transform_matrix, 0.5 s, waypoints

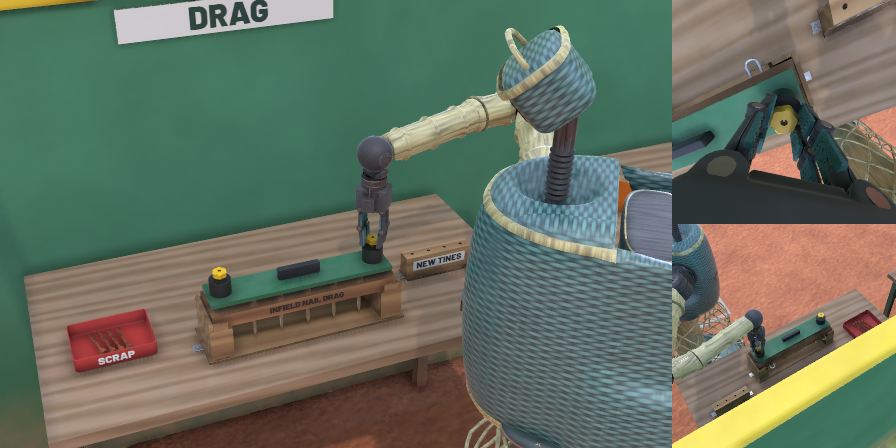R 487 -377 979, 0 1 -100, -100 3 0, 31. Camera 27 1431 2116, 25 -82 -51, -96 -29 0
matrix: -0.033 -0.999 -0.001 0.487 -0.999 0.033 0.005 -0.377 -0.005 0.001 -1.000 0.979; gripper: 0.031

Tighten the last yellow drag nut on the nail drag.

matrix: -0.858 -0.514 -0.007 0.486 -0.514 0.858 0.002 -0.378 0.005 0.005 -1.000 0.979; gripper: 0.000
